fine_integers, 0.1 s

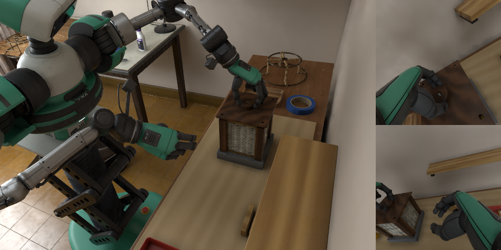R 483 -14 1033, 20 74 -64, 97 -26 1, 20, tips 15 30 124, 24 64 125, 7 64 125, -10 40 66, -22 39 59. L 584 218 1014, 2 -2 -100, -99 -10 -2, 37, tips 15 -21 124, 23 -72 126, 7 -73 125, -10 -43 56, -22 -42 51. Base. Camera 771 -498 1533, -39 67 -63, 90 43 -10
48281,-1395,103327,-19476,-15036,-9198,1974,1472,2958,12432,2381,6424,12524,651,6439,12538,-961,4004,6598,-2168,3938,5946,58407,21810,101354,23293,-21066,381,3694,1506,-2082,12442,2315,-7223,12559,667,-7328,12540,-1015,-4313,5610,-2163,-4208,5090,0,0,0

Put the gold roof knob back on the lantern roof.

48280,-1397,103335,-19474,-15037,-9201,1985,1474,2950,12434,2378,6356,12528,648,6384,12541,-965,4002,6605,-2154,3940,5955,58431,21809,100552,23304,-21059,388,2154,1630,-3201,12239,2225,-6712,12461,679,-6807,12416,-1072,-4269,5625,-2120,-4211,5083,2,3,-1
